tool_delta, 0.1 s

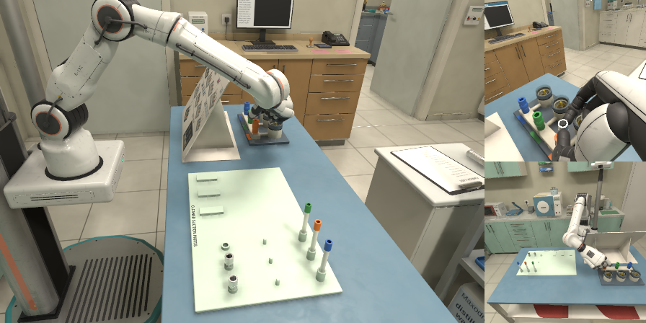R 74 435 1040, -39 75 54, 77 -5 63, 2, tips 25 49 154, 26 82 157, 9 64 90, -15 61 80, -32 59 73. Base. Camera 541, 2 52 86, 100 -4 0

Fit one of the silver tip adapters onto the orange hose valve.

R500499500500501500498t500503499i500497499m500500501r500500501l501500501 B500500500
